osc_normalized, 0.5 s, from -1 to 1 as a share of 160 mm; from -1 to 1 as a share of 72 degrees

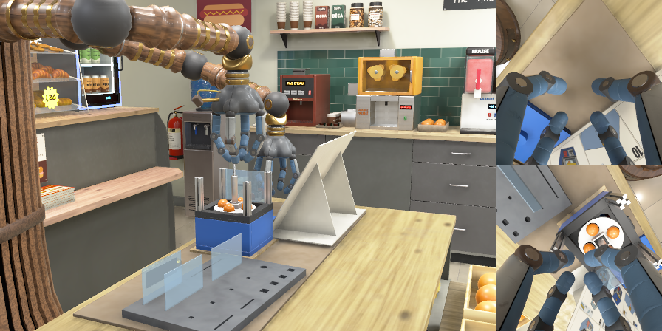R 665 -103 268, 0 0 -100, 15 99 0, 26, tips 0 -23 179, 23 0 179, 0 23 179, -23 0 179. L 721 331 87, 0 0 -100, 27 96 -1, 54, tips 0 36 179, 37 0 179, 0 -37 179, -36 0 179. Base. Camera 890 -1459 493, -14 97 -18, 99 14 -1

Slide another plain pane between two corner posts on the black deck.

[0.002, -0.762, -0.362, 0.001, -0.002, -0.545, 0.73, 0.000, 0.000, 0.000, 0.000, 0.000, 0.000, 0.000, 0.000, 0.000, 0.000, 0.000, 0.000, 0.000, -0.002, 0.001, 0.000, 0.000, 0.000, 0.45, 0.000, 0.000, 0.000, 0.000, 0.000, 0.000, 0.000, 0.000, 0.000, 0.000, 0.000, 0.000, 0.000, 0.000, 0.000]
